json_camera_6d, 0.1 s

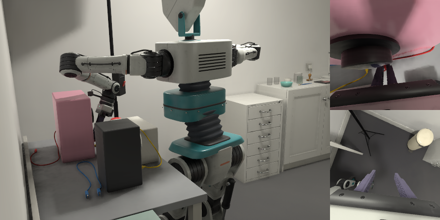R 196 -136 1987, -7 94 33, 77 -16 62, 70. L -338 133 1513, -32 94 -6, -37 -7 93, 10. Base. Camera 520, -3 -97 -23
{"right": {"position": [0.196, -0.136, 1.987], "rotation": [-0.639, -0.293, 0.711, 0.766, -0.162, 0.622], "gripper": 0.070}, "left": {"position": [-0.338, 0.133, 1.513], "rotation": [-0.871, -0.322, -0.371, -0.370, -0.066, 0.927], "gripper": 0.010}, "base": [0.000, 0.000, 0.000]}

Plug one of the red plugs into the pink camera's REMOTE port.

{"right": {"position": [0.197, -0.136, 1.987], "rotation": [-0.639, -0.293, 0.711, 0.766, -0.162, 0.621], "gripper": 0.070}, "left": {"position": [-0.336, 0.133, 1.513], "rotation": [-0.866, -0.334, -0.372, -0.374, -0.061, 0.925], "gripper": 0.000}, "base": [0.000, 0.000, 0.000]}
